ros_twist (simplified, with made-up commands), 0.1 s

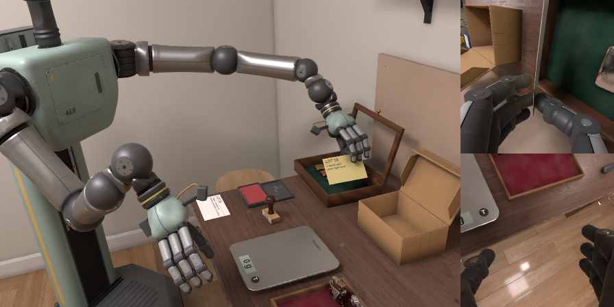R 675 -265 131, 57 -3 -82, 37 -88 29, 105, tips 0 -62 145, 23 60 147, 0 60 147, -23 60 147. L 828 335 103, 59 -40 -70, -51 48 -71, 0, tips 0 5 144, 23 -15 146, 0 -8 146, -23 -15 146. Camera 1048 -742 640, -47 78 -42, 87 48 -9

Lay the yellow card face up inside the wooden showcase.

right_twist: {linear: {x: 0.000, y: 0.000, z: 0.000}, angular: {x: 0.00, y: 0.00, z: 0.00}}
right_gripper: {position: 0.105}
right_thumb: {thumb_x: 0.000, thumb_y: 0.000, thumb_z: 0.000}
right_index: {index_x: 0.000, index_y: 0.000, index_z: 0.000}
right_middle: {middle_x: 0.000, middle_y: 0.000, middle_z: 0.000}
right_ring: {ring_x: 0.000, ring_y: 0.000, ring_z: 0.000}
left_twist: {linear: {x: 0.018, y: 0.001, z: -0.088}, angular: {x: 0.00, y: 0.00, z: 0.00}}
left_gripper: {position: 0.000}
left_thumb: {thumb_x: 0.000, thumb_y: 0.000, thumb_z: 0.000}
left_index: {index_x: 0.000, index_y: 0.000, index_z: 0.000}
left_middle: {middle_x: 0.000, middle_y: 0.000, middle_z: 0.000}
left_ring: {ring_x: 0.000, ring_y: 0.000, ring_z: 0.000}
